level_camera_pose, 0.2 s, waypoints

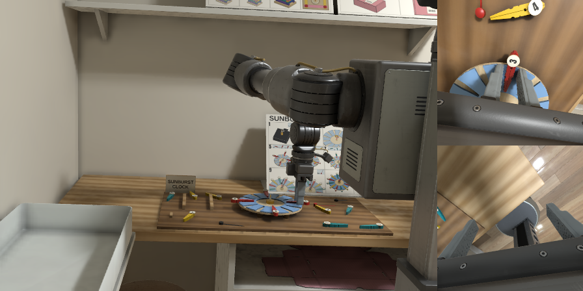R 731 230 1410, 0 100 0, 89 0 -45, 110. L 270 440 1492, -1 100 0, 5 0 -100, 23. Camera 488, 1 19 98, 100 -5 0
R683557602500600500589500455110 L567610623499600500505500400023

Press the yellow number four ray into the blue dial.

L570607623499600500510500401023
